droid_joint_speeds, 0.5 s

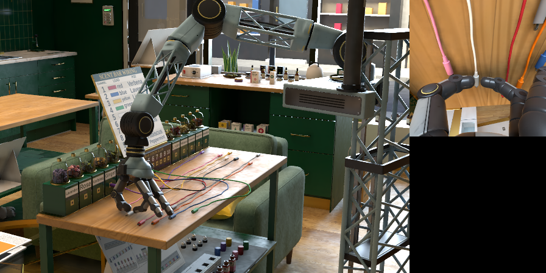R joints -35 75 36 83 -49 31 -103, 423 677 892, -10 18 -98, -98 -21 6, 11, tips 0 -18 157, 30 124 158, 0 16 160, -30 125 157. Torso joints 753. Base. Camera -1015 1937 1569, 65 -73 -22, -74 -67 2

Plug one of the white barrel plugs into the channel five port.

[-0.02, -0.01, -0.02, 0.03, -0.01, -0.03, 0.03, 0.93, 0.000, 0.000, 0.000, 0.000, 0.000, 0.000, 0.000, 0.000, 0.000, 0.000, 0.000, 0.000, 0.000, 0.000, 0.000, 0.000]
